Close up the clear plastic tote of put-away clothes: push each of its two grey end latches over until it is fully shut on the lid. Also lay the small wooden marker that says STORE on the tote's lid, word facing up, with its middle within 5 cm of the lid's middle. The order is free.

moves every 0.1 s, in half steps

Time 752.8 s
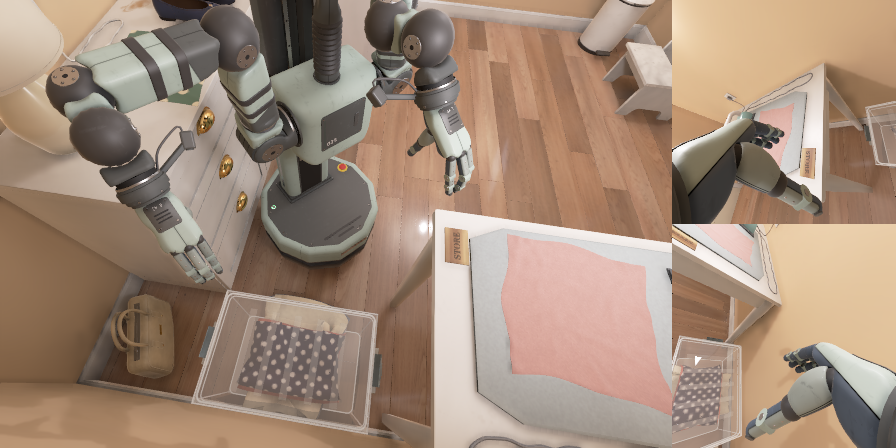C563 R449619299500600500559500419080t513490603i518589604m503590605r489590602e462578371 L546610331500600501441499581081t513510603i518411604m503411605r489410602e534584419

R500498502 L500498504
R500494502 L500494502
R500480504e500482498 L500482502e500484498
R500464504e502464498 L500466502e502464500
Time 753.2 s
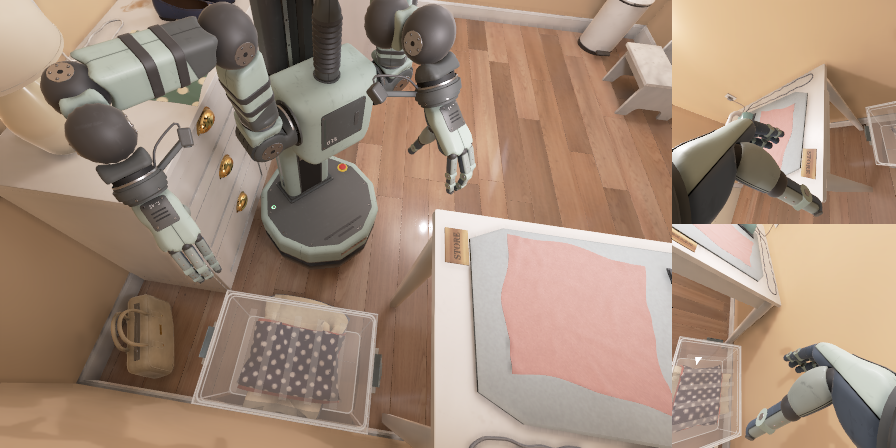C563 R449617299500600500559500419080t513490603i518589604m503590605r489590602e461577371 L546607331500600501441499581081t513510603i518411604m503411605r489410602e534583419

R502450504e500454500 L502450504e500454498
R502444502e494456500 L502444504e494460494
R500448502e494458500 L500448502e496460494
R500454502e498458498 L500454502e498458498
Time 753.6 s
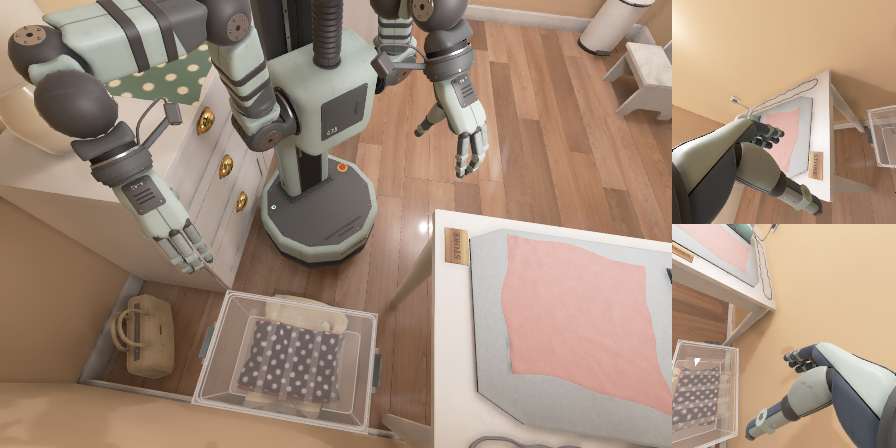C563 R449606299500600500559500419080t513490603i518589604m503590605r489590602e460567371 L546596331500600501441499581081t513510603i518411604m503411605r489410602e533574418

R500456502e500458498 L500458504e502458498
R500460502e504458498 L502462504e504456500
R500474504e508464496 L502474502e506460502
Le504480502
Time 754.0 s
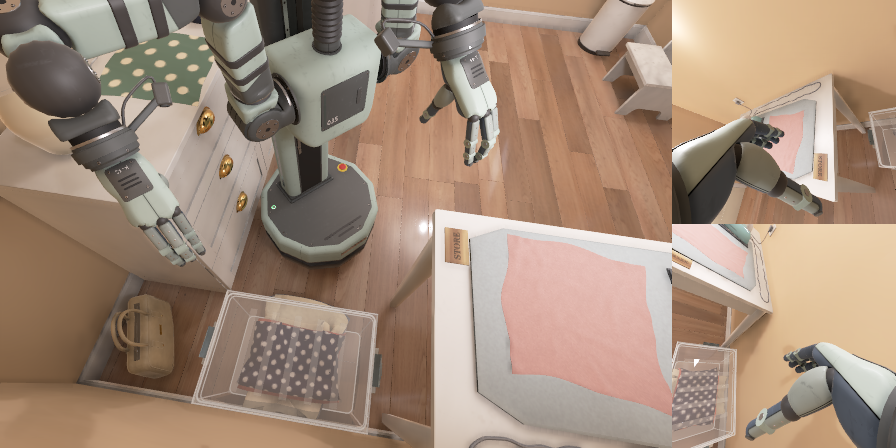C563 R449599299500600500559500419080t513490603i518589604m503590605r489590602e461558371 L547590331500600501441499581081t513510603i518411604m503411605r489410602e534564419

hold
hold
hold
hold
L500498504
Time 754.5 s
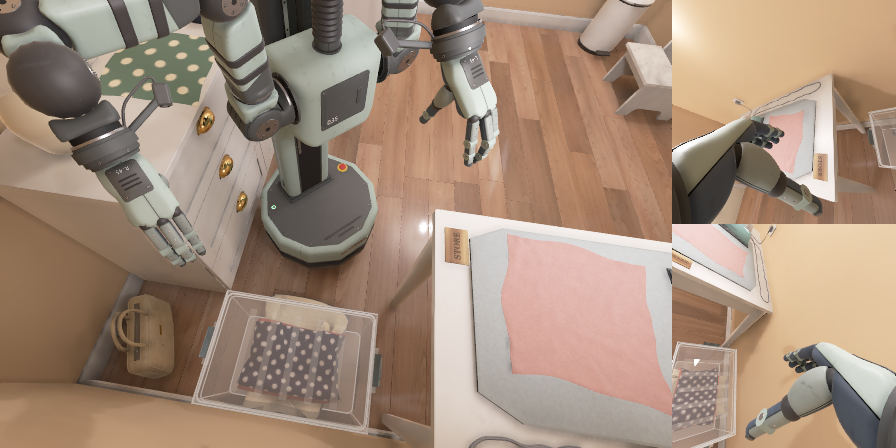C563 R449600299500600500559500419080t513490603i518589604m503590605r489590602e462558371 L546590331500600501441499581081t513510603i518411604m503411605r489410602e534564419

Ri499500500m500489500r500496501
Ri497500500m500467492r500476499
Ri496500500m501453473r501450481
Ri496500500m502461461r502451459
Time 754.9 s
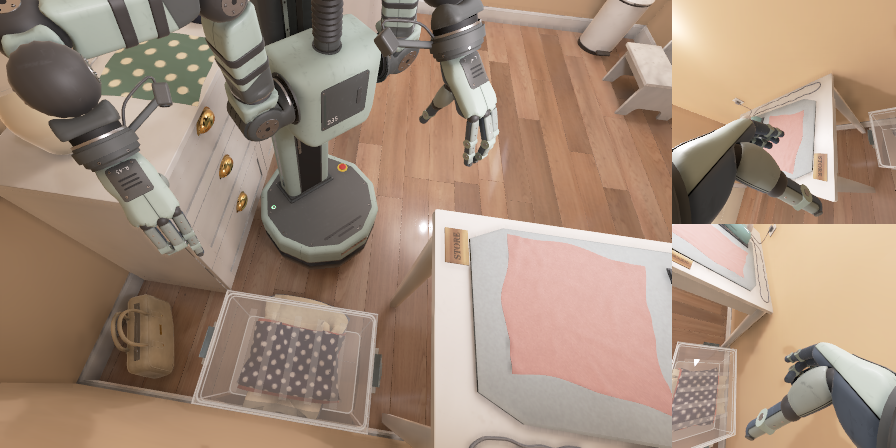C563 R449600299500600500559500419070t513490603i515589604m504556596r489562600e462558371 L546590331500600501441499581081t513510603i518411604m503411605r489410602e534564419

Rm502481467r503472456
hold
Rm500499494r500500490
Rr500500497
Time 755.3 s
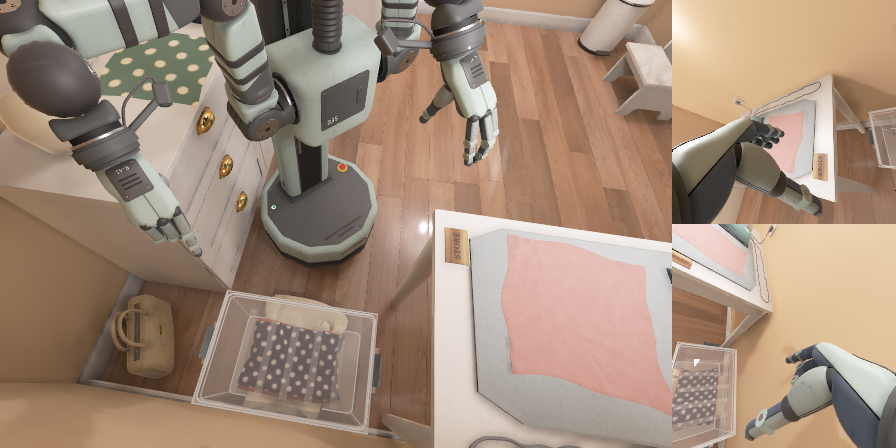C563 R449599299500600500559500419061t513489603i513589604m505537563r492534556e462558371 L546590331500600501441499581081t513510603i518411604m503411605r489410602e534564419

R508502502500498500500t500502501i500493502 L508504508
R528510499500494500500t500506501i500491499e514500504 L522514520
R554520497500490500500t500508500e524498510 L539528535500498500500
R580528496498486500500t500510496i500495495e534500511 L557542547e581480540
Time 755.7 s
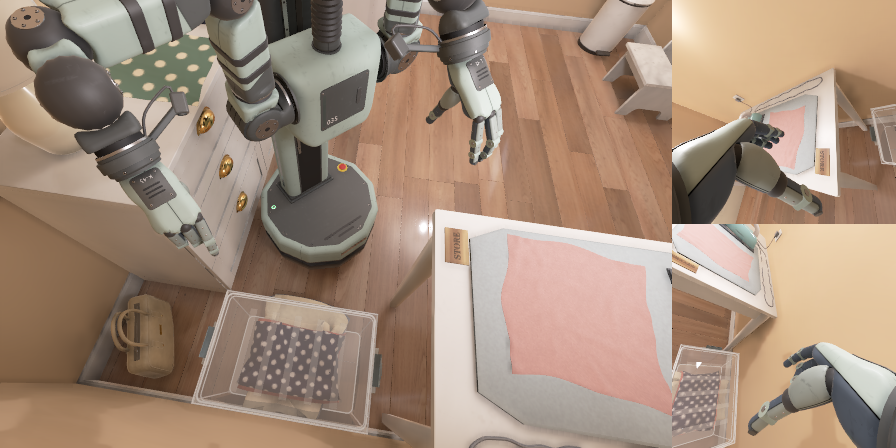C563 R457603298500600500563500422050t513495604i513579603m505537563r492534555e464558372 L552594336500600501440499580081t513510603i518411604m503411605r489410602e539561424

R594536496498484500500t500510498i500496500 L569550557498496500500e607488538
R600540496500482500500t501514503i501486501m500500498r500500498 L577554560e615498540
R600540496500482500500t500492502i500499497m500500499r499500500 L577554560500498500500e601502548
R600540498500482500500t501492500r500500501 L573554561500498500500e591510548
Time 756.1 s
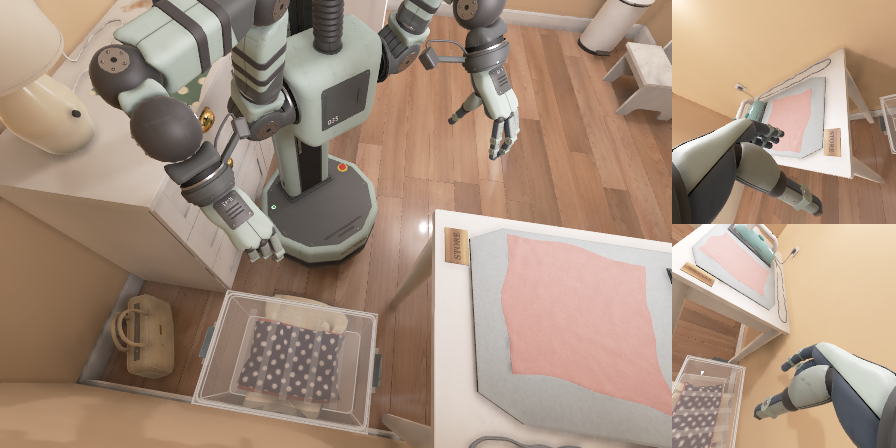C563 R478612297500600500573500431039t513503606i513572601m505537562r491534555e475559372 L568606348500600500439500579081t513510603i518411604m503411605r489410602e562560433

R600540500500482500500t500492496m500500501r500500501e548514497 L571554561500496500500e591520546
R602540502500482500500e536510503 L575556561e585526546
R602540504498482498500t500502495 L575556561500498500500e575528549
R600540506498482498500t500509497i500495500 L575556561500496500500e567530553
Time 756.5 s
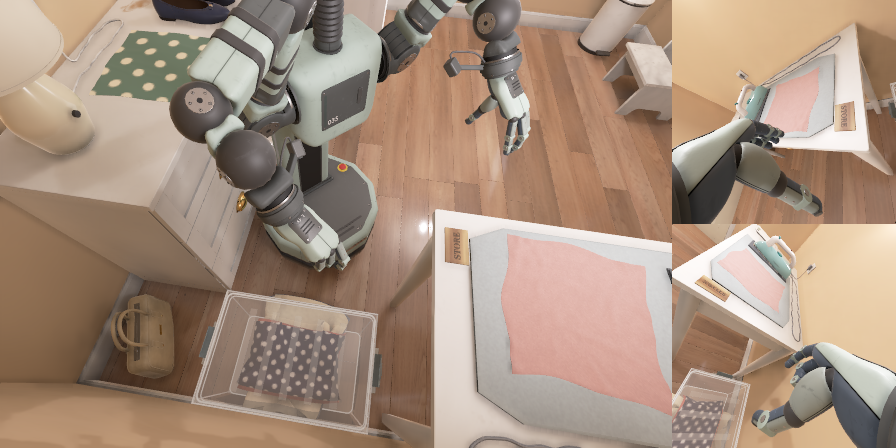C563 R497620297500600500580500440044t513499603i513576599m505537562r492534555e484562371 L581617359500600500438500578081t513510603i518411604m503411605r489410602e580565444

R600540508500482500500t501520501i501482498m500500498r500500498 L575556559e561534551
R600540508500482500500t500499499i500501500m501500500r500500501e538520493 L573554559500498498500e559540553
R600540510500482500500t500498498i500502500m501500500r500500501e526516495 L571554559500496498500
R600538514500482498500t500505498i500497500m500500499r500500499 L569552557
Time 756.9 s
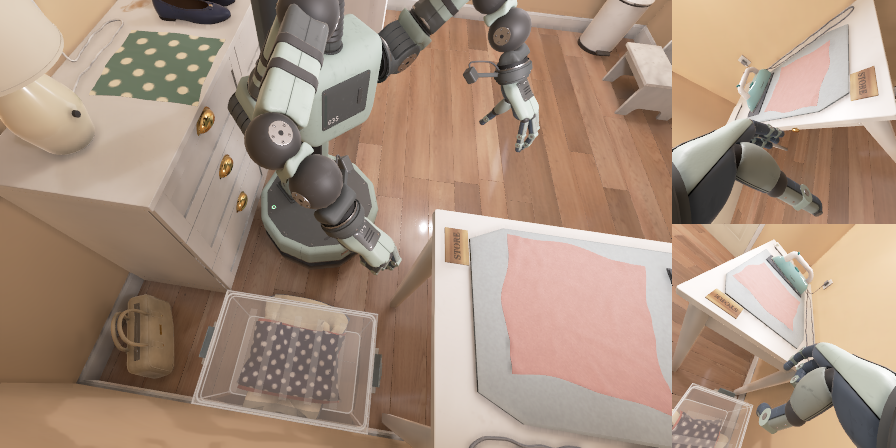C563 R522630299499600500588501453035t513507601i513571599m506537562r492534556e492566370 L599631373500600500435500576081t513510603i518411604m503411605r489410602e593573456

R600540514500482498500t500494498i500505500m499500501r500500499 L561544549500498500500
R600540516500482498500t499494497r500500501e520514486 L545534537500498500500
R598540516500482500500t498493497m500500501r500500501e504506482 L528522525
R596538518498482500500t500498498e498508476 L510508512
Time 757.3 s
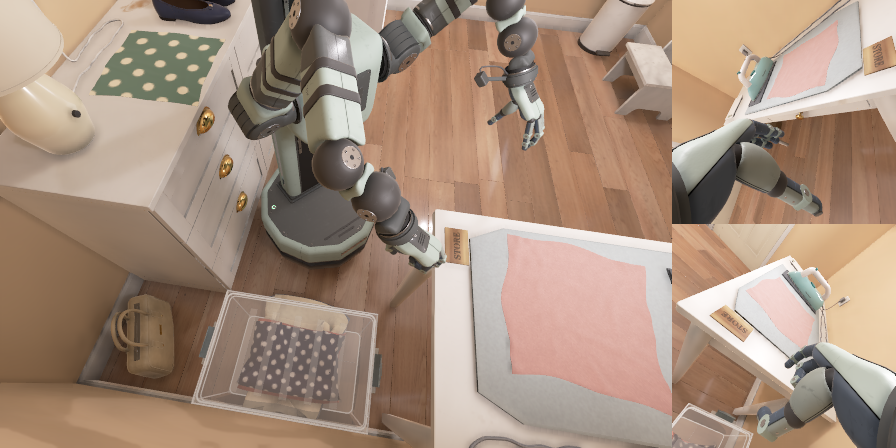C563 R541637302499600500593501464040t512503599i513575599m505537563r492534556e497569367 L608637380500600500435500576081t513510603i518411604m503411605r489410602e600581464

R596540520498482498500t500499499e503514470
R598538522500484498500e507520464
R596538524500484498500e517526462
R592536526500484500500e527534467
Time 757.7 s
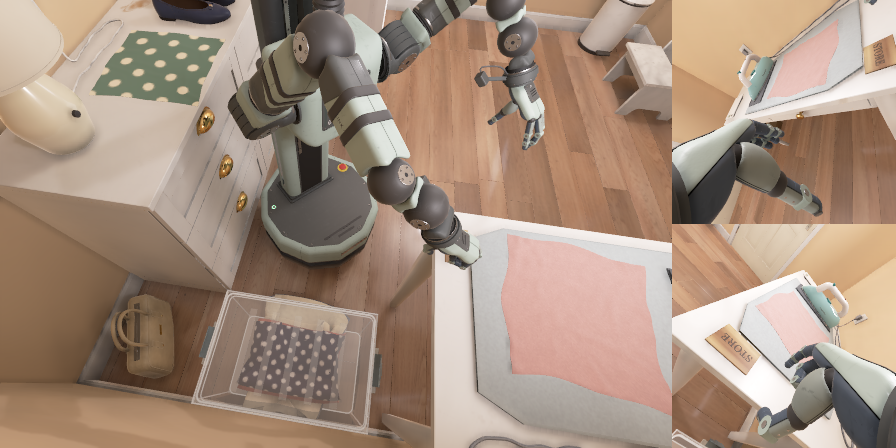C563 R565647307500600500597500477041t512503598i513576599m505537563r492534556e498573360 L608637380500600500435500576081t513510603i518411604m503411605r489410602e600581465

R580532524500486500500e527534469
R560522517498490498500e522530476
R538514511498492498500
R516506506
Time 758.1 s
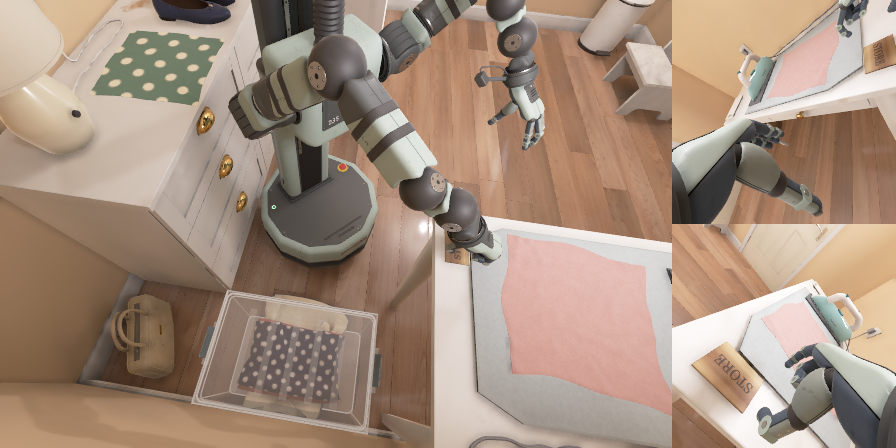C563 R576651310500600500599500484041t512503598i513576599m505537563r492534556e503579356 L608637380500600500435500576081t513510603i518411604m503411605r489410602e600581465

hold
hold
hold
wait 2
R496496500
